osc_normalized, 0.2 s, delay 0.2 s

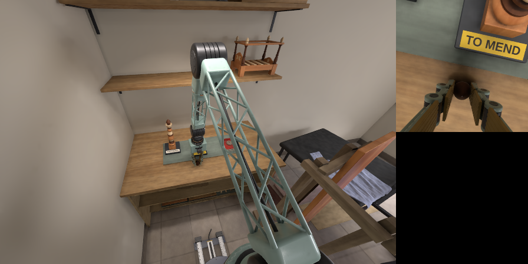R 760 37 34, 0 0 -100, 6 -100 0, 33. Base. Camera 65 191 934, 76 -17 -63, -22 -98 0

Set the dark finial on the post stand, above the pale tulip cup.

[0.024, -0.012, 0.212, 0.005, 0.003, 0.422, 0.68, 0.000, 0.000, 0.000]
